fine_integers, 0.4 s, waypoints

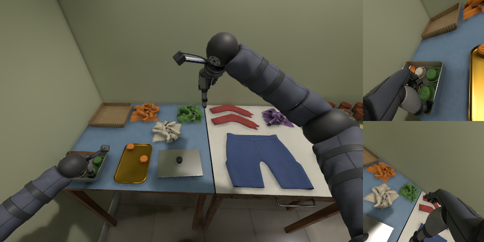R 606 -76 323, 0 0 -100, 100 0 0, 96, tips 15 -12 123, 21 106 124, 4 106 125, -13 107 122, -28 104 102. L 452 400 26, 0 0 -100, -71 -70 0, 20, tips 15 -22 124, 14 -70 126, 7 -44 66, -10 -42 59, -22 -40 54. Base. Head 0 43. Camera 133 1 634, 73 1 -68, 1 -100 0
60590,-7608,32259,-22217,-22207,15,9600,1492,-1201,12307,2112,10563,12425,394,10632,12533,-1256,10667,12163,-2816,10435,10223,45233,40043,2630,28981,-12098,-29,1950,1526,-2227,12448,1429,-6971,12576,653,-4384,6606,-1011,-4182,5896,-2150,-4015,5354,0,0,0,85,7537

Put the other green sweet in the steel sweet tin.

60589,-7606,32255,-22217,-22207,13,9600,1492,-1200,12307,2112,10562,12425,393,10631,12533,-1256,10665,12164,-2816,10434,10224,45218,40044,2646,28981,-12098,-36,2248,1520,-1946,12445,1441,-7250,12574,649,-4394,6610,-1046,-4127,5958,-2105,-4014,5352,0,0,0,85,7537
